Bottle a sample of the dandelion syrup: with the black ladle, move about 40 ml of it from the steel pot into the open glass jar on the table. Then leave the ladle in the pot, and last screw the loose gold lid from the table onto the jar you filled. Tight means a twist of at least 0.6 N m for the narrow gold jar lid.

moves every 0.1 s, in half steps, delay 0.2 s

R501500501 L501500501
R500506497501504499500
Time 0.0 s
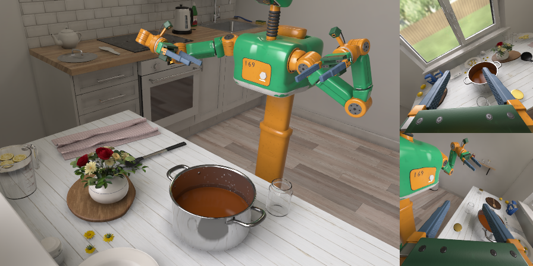C528 R500585545583524449455475414080e483593608 L581577483423529444452531582080e641609517

R499516493504510496500
R491534483506522491500
R486554472508536486500
R479570459511548480500
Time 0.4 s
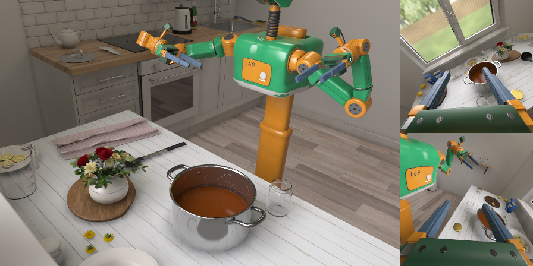C528 R499590541577522441444480420080e483596611 L581578483422529444452531582080e641609517

R473582451511556477500
R467588445511562477500
R461588442510564479500
R454588444507568482500
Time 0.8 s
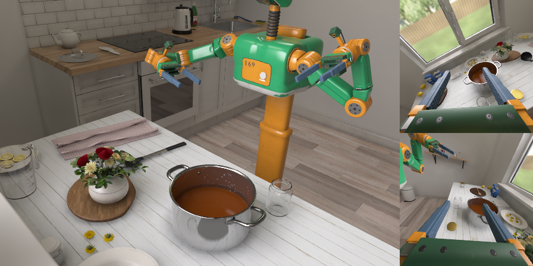C528 R493605532555517418417496444080e488605623 L581577483422529444452531582080e641609517

R449590449506570486480
R453580465506562491500
R463562483506550497500
R470552496504542499500
